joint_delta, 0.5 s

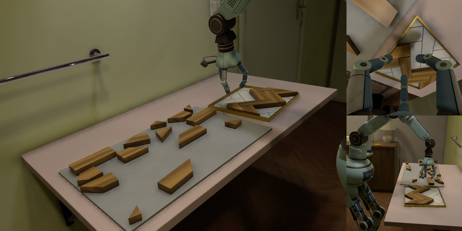R joints -11 42 86 -15 46 77, 548 64 107, 2 -16 -99, 57 -81 14, 59, tips 0 -37 147, 32 19 146, -33 19 147. Torso joints 268. Base. Camera -378 671 478, 86 -32 -40, -39 -92 -9

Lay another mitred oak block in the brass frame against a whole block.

R499500500499500502499t500500500i500500500m500500500 B495546500
